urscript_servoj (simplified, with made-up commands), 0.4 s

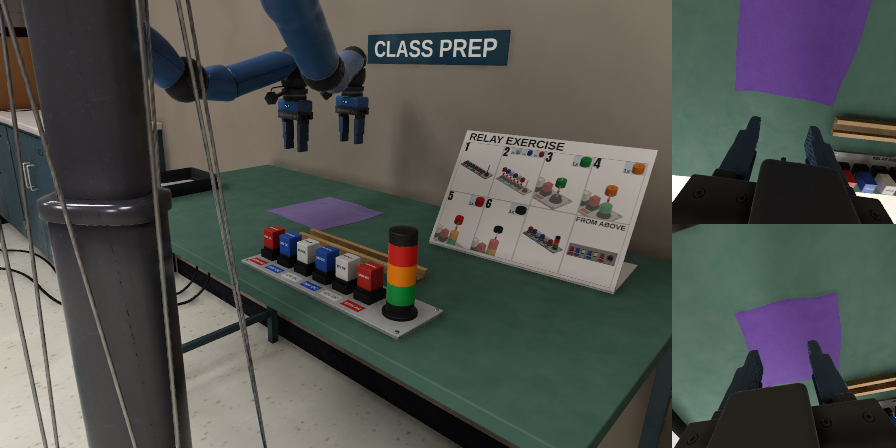R joints 8 50 50 0 -100 35, 696 -306 209, 0 1 -100, -69 -72 0, 53. L joints -39 46 58 0 -105 -5, 549 -164 209, 0 1 -100, -69 -72 0, 52. Torso joints 791. Base. Camera -800 -412 436, 94 9 -31, 10 -99 1
right: servoj([0.1471, 0.8794, 0.8719, 0.0058, -1.7518, 0.6184])
right: rq_move(110)
left: servoj([-0.6823, 0.8041, 1.0154, -0.0040, -1.8243, -0.0836])
left: rq_move(113)
set_torso([0.791])
set_base([0.000, 0.000, 0.0000])

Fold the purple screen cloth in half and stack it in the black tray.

right: servoj([0.1475, 0.8791, 0.8862, 0.0060, -1.7659, 0.6181])
left: servoj([-0.6828, 0.8066, 1.0217, -0.0041, -1.8326, -0.0831])
set_torso([0.747])
set_base([0.000, 0.000, 0.0001])
